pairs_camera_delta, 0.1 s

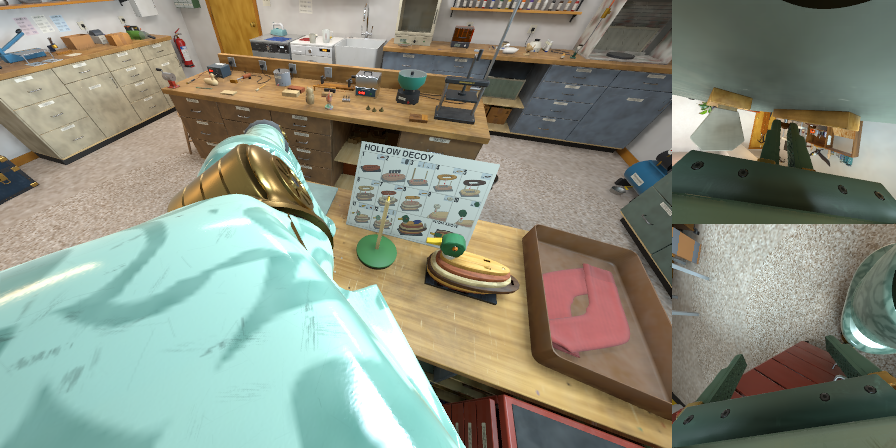R 105 798 293, -25 87 42, -25 -48 84, 110. L -228 111 707, -88 45 18, 23 72 -66, 11. Base. Head 69 48. Camera 1483, 0 -66 -75

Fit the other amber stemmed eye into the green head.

R: position x=+0 y=+0 z=+0 | L: position x=+0 y=-5 z=-6 rotation rx=+0.0 ry=+0.1 rz=+0.0 grip=-11 | base forward=+0 left=+0 turn_left=+0.0
